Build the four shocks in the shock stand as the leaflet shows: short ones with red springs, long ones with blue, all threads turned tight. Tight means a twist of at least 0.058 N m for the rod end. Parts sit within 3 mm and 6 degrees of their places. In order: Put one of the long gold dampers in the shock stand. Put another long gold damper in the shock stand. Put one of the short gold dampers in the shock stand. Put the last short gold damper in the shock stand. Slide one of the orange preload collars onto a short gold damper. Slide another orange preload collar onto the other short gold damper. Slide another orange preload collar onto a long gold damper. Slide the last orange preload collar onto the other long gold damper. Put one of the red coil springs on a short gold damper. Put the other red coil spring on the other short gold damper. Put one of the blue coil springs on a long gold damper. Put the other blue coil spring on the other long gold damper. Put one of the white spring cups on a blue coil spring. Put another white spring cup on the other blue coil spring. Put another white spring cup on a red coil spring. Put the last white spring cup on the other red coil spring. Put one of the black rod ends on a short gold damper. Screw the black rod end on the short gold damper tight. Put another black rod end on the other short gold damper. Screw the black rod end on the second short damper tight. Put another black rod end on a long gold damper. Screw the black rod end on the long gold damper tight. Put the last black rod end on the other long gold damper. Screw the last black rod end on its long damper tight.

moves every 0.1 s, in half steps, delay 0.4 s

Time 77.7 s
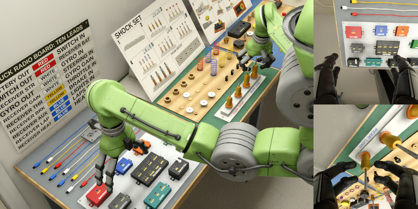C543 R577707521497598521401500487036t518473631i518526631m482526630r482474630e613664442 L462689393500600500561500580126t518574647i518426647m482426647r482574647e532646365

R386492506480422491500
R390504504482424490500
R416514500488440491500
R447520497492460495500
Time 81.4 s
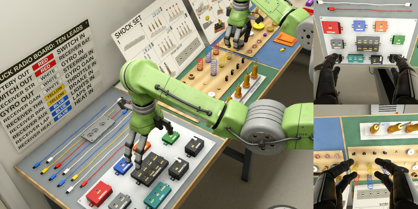C543 R568695542499600499439499421043t519469647i518528647m482528647r482472647e615650483 L485689413500600500561500579126t518574647i518426647m482426647r482574647e554646385

Ri500502500m500502500r500498500
hold
hold
hold
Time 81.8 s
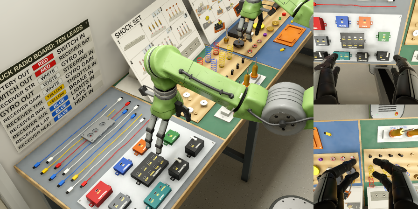C543 R578695551499600499439499421037t519472647i518525647m482525647r482475647e625649492 L495689422500600500561500579126t518574647i518426647m482426647r482574647e564646394

hold
R484510519500518500500
R458520535500538500500
R430528550500558500500
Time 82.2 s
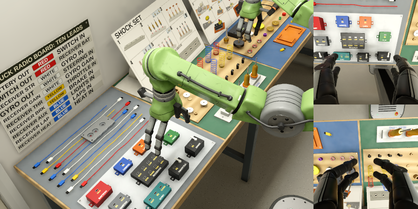C543 R576694549500600500439500421037t519473647i518527647m482526647r482474647e625649492 L494690421500600500561499579126t518574647i518426647m482426647r482574647e564646394

R416534558501570502500
R409538562503576501500
R413538560503576501500
R427528549502566503500
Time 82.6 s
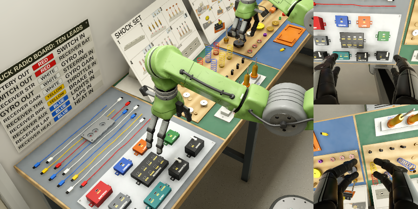C543 R569698556500600499422500437037t519473647i518527647m482526647r482474647e618649499 L495689422500600500561500579126t518574647i518426647m482426647r482574647e564646394

R447520537503550505500
R472510519502528503500
hold
hold
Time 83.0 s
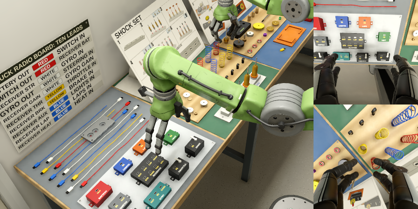C543 R551706568501600499401501483037t519473647i518527647m482526647r482474647e604639512 L494689421500600500561500579126t518574647i518426647m482426647r482574647e564646394

hold
hold
hold
R502496499
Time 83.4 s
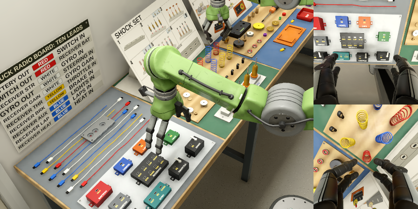C543 R548708571500600499400500495037t519473647i518527647m482526647r482474647e600634515 L494689421500600500561500579126t518574647i518426647m482426647r482574647e564646394

hold
R501496497
hold
hold
hold
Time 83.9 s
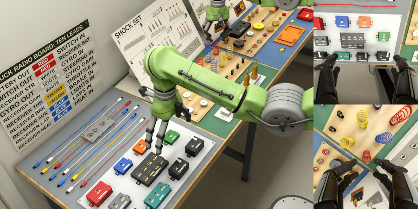C543 R547708571500600499400500495037t519473647i518527647m482526647r482474647e600635515 L494689421500600500561500579126t518574647i518426647m482426647r482574647e564646394

R501514497
R500530496501502502500
R501538495
R501534497
R501518497
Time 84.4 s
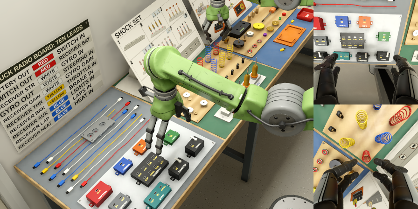C543 R547709571500600500400500495037t519473647i518527647m482526647r482474647e600634515 L494689421500600500561500579126t518574647i518426647m482426647r482574647e564646394

R502506496
hold
hold
hold
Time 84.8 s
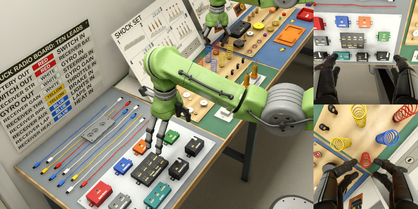C543 R547716570499600499400499496037t519473647i518527647m482526647r482474647e599633516 L494689421500600500561500579126t518574647i518426647m482426647r482574647e564646394

hold
hold
R504496495
hold
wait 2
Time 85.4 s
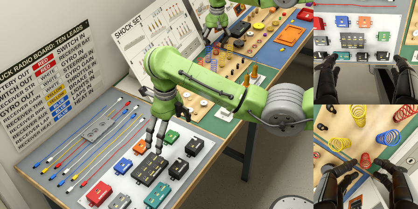C543 R547716571499600500400499496037t519473647i518527647m482526647r482474647e599633516 L494689421500600500561500579126t518574647i518426647m482426647r482574647e564646394

R503498498t500503500i500497500m500497500r500503500
Rt500508500i500491500m500491500r500509500
Rt500504500i500497500m500497500r500503500
Rt500505499i500492498m500493498r500507498
Rt500502500i500497500m500498500r500502500
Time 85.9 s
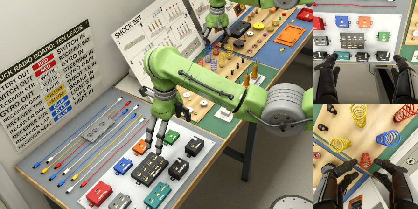C543 R547716570499600500400499496036t519474647i518526647m482526647r482474647e599634516 L494689421500600500561500579126t518574647i518426647m482426647r482574647e564646394

Rt500504500i500495500m500496500r500504500
Rt500499501i500501501m500497501r500503501
Rt500501500i500498500m500499500r500501500
Rt500504498i500493497m500495498r500505498
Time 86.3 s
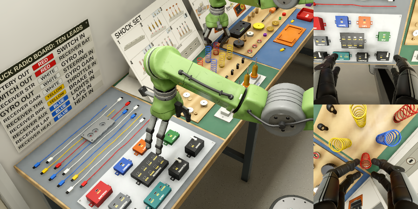C543 R547716570499600500400499496023t519480646i518519646m482519646r482481646e599634516 L494689421500600500561500579126t518574647i518426647m482426647r482574647e564646394

Rt500509497i500488495m500491496r500509496
R502496496t500509497i500487495m500489496r500511496
R502488496t500510497i500487496
R502478496502500499500
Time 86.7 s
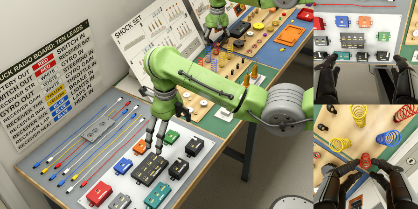C543 R547716570499600500400499496022t519481647i518519647m482516646r482484646e599634516 L494689421500600500561500579126t518574647i518426647m482426647r482574647e564646394

R503468498i500487496
R504460495i500486495
R503442486500498500500
R502428468499496498500
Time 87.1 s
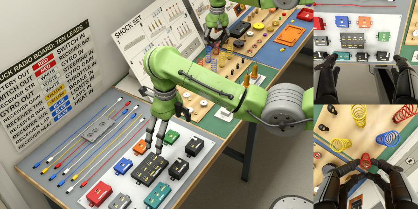C543 R547714570499600500400499496019t519482646i518518646m482507643r482493643e600635515 L494689421500600500561500579126t518574647i518426647m482426647r482574647e564646394

R501436436499492498500
R501454408499490498500
R501472390499488498500
R500480385497488499500
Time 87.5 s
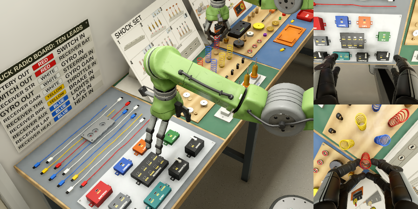C543 R547703568500600501400500495019t519482646i518518646m482507643r482493643e602638512 L494689421500600500561500579126t518574647i518426647m482426647r482574647e564646394

R501486382497486499500
R499486383499486498500
R498484384499488498500
R499484386497488499500
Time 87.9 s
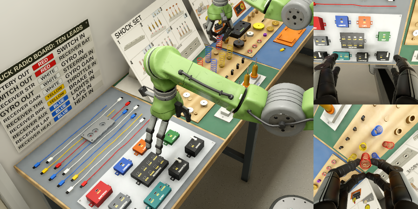C543 R547696547499600501401499487019t519482646i518518646m482507643r482493643e606647498 L494689421500600500561500579126t518574647i518426647m482426647r482574647e564646394

R500486385496486498500
R500486385498486497500
R500484385499486498500
R500484385499488498500
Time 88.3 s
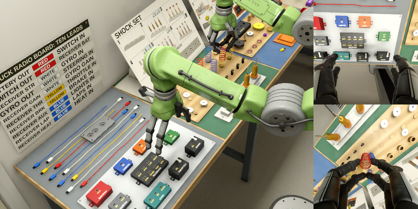C543 R547693524499600501402499478019t519482646i518518646m482507643r482493643e611652485 L494689421500600500561500579126t518574647i518426647m482426647r482574647e564646394

R500486385497488499500
R498488389497488499500
R499498409497490499500
R501508436499492498500
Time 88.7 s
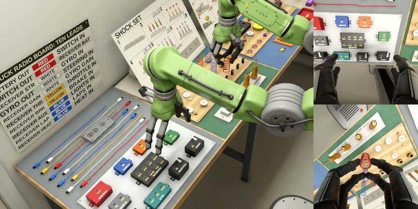C543 R547689501499600501405500469019t519482646i518518646m482507643r482493643e615653475 L494689421500600500561500579126t518574647i518426647m482426647r482574647e564646394

R504510467
hold
hold
R503500501
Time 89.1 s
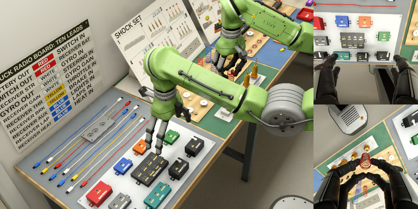C543 R546689482500600501407500463019t519482646i518518646m482507643r482493643e618653469 L494689421500600500561500579126t518574647i518426647m482426647r482574647e564646394

R503504501
R501524502
R501544502498500501500e505518501
R501554502e510516501
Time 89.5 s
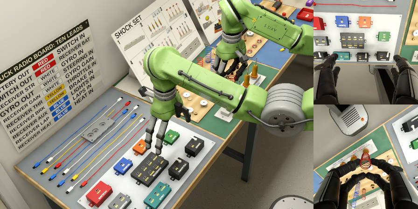C543 R546690481500600500408500462019t519482646i518518646m482507643r482493643e618654468 L494689421500600500561500579126t518574647i518426647m482426647r482574647e564646394

R501552502e511514498
R503546501e506520499 Le498500501
R503542498
R503534498
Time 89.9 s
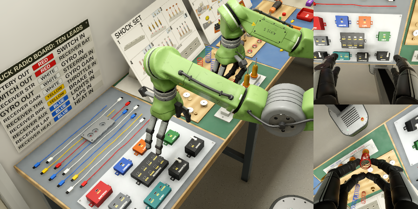C543 R546697481500600500408500462019t519482646i518518646m482507643r482493643e619656468 L494689421500600500561500579126t518574647i518426647m482426647r482574647e564646394

R502526499
R503514501
hold
hold
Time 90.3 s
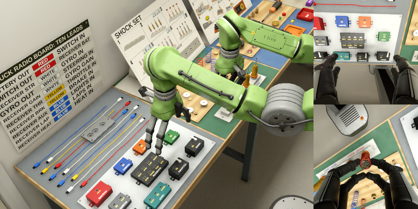C543 R546706481500600499408500462019t519482646i518518646m482507643r482493643e620660468 L494689421500600500561500579126t518574647i518426647m482426647r482574647e564646394

hold
hold
hold
R501500502
hold
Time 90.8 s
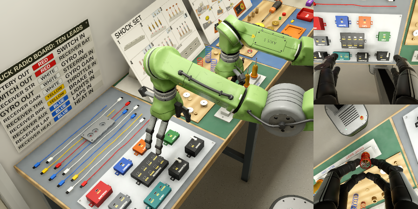C543 R546708481500600499408500462019t519482646i518518646m482507643r482493643e621661468 L494689421500600500561500579126t518574647i518426647m482426647r482574647e564646394

hold
R503500501
hold
Rt500507498i500490497
Rt500502499i500497499m500499500r500501500
Rt500499500i500501500m500501500r500499500
Rt500499500i500501500m500502500r500498500
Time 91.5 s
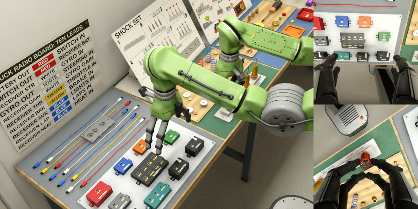C543 R546708482500600499408500462021t519481647i518518646m482507643r482493643e621661468 L494689421500600500561500579126t518574647i518426647m482426647r482574647e564646394

R503496501t500498500i500502500m500502500r500498500
R501474502500498500500t500498500i500502500m500503500r500497500
R500450507500496500500t500494500i500505500m500509501r500491501
R491434527500486500500t500494500i500506500m500514503r500487503
R482436551500474500500m500513503r500487503
R473462575500464500500m500510502r500490502
R467494588500458500500r500494501
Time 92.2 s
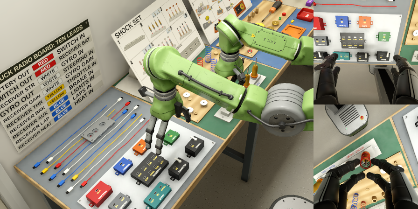C543 R546705482500600499408500461026t519479647i518521647m482510643r482490643e620659468 L494689421500600500561500579126t518574647i518426647m482426647r482574647e564646394

R466516593500454500500m500503501
R464522595501452502500
R466524593501452502500
R467522592501452502500
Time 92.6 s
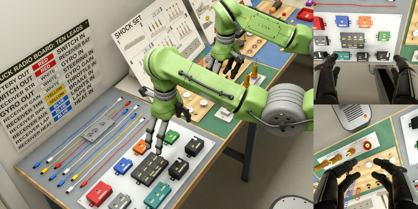C543 R541696493500600499417500444036t519474647i518526647m482524646r482476646e612652474 L494689421500600500561500579126t518574647i518426647m482426647r482574647e564646394

R469522591502454503500
R469524591502454503500
R469524591502454503500
R469522587502454503500
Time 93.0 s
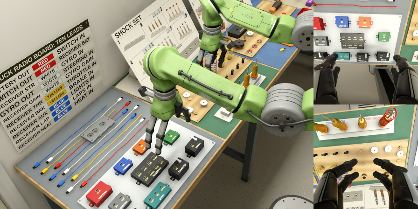C543 R533700513501600499441500420037t519473647i518526647m482526647r482474646e602647484 L494689421500600500561500579126t518574647i518426647m482426647r482574647e564646394

R474520572502462503500
R481514554502472503500
R492506529502484503500
hold
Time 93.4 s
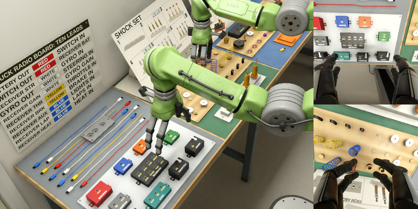C543 R526705531501600499470499405037t519473647i518526647m482526647r482474646e592638496 L494689421500600500561500579126t518574647i518426647m482426647r482574647e564646394

hold
hold
hold
hold
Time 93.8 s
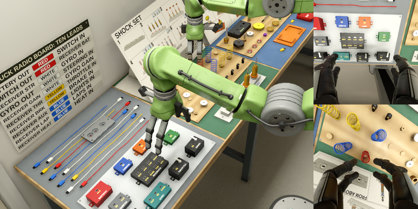C543 R522708541500600499487499401037t519473647i518526647m482526647r482474646e588632501 L494689421500600500561500579126t518574647i518426647m482426647r482574647e564646394

hold
R501498497
hold
hold
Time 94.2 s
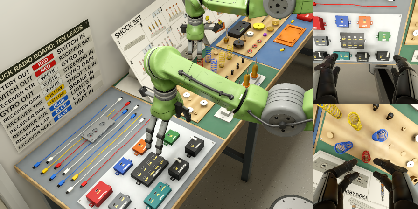C543 R523708541500600500487500401037t519473647i518526647m482526647r482474646e588632501 L494689421500600500561500579126t518574647i518426647m482426647r482574647e564646394

hold
R506514499
R508530498e497492502
R509538495e493490504
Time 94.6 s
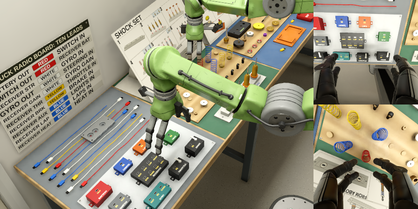C543 R522708541500600500487500401037t519473647i518526647m482526647r482474646e588632501 L494689421500600500561500579126t518574647i518426647m482426647r482574647e564646394

R505530497e490490503
R503518498e493496504
Re495498503
R503498498
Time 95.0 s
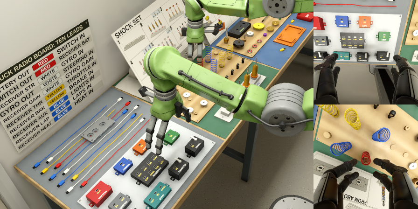C543 R523713541500600500487500401037t519473647i518526647m482526647r482474646e587631501 L494689421500600500561500579126t518574647i518426647m482426647r482574647e564645394

hold
Rt500503500i500497500m500497500r500502500
Rt500508500i500492500m500491500r500508500
Rt500504500i500498500m500498500r500502500
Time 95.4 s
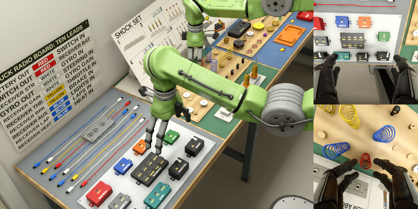C543 R523716541500600500487500401037t519473647i518526647m482526647r482474646e587631501 L494689421500600500561500579126t518574647i518426647m482426647r482574647e564646394

Rt500505499i500493498m500493498r500507499
Rt500502500i500498500m500498500r500501500
Rt500505500i500496500m500496500r500504500
Rt500499501i500502501m500497501r500503501
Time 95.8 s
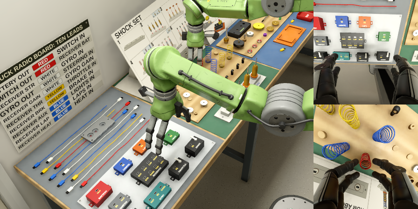C543 R523716540500600500487500401026t519479647i518521647m482521647r482479646e587631501 L494689421500600500561500579126t518574647i518426647m482426647r482574647e564646394

Rt500499500m500497500
Rt500503499i500497499m500498499r500501499
Rt500508497i500490497m500493497r500506497
Rt500511497i500485496m500489496r500511496
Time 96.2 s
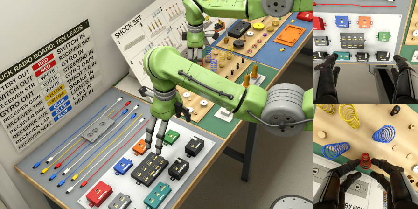C543 R523716540500600500487500401022t519481647i518520647m482517647r482482646e587631501 L494689421500600500561500579126t518574647i518426647m482426647r482574647e564646394

Rt500510497i500485495m500490496r500510496
R503496498
R503488498r500503499
R505480497
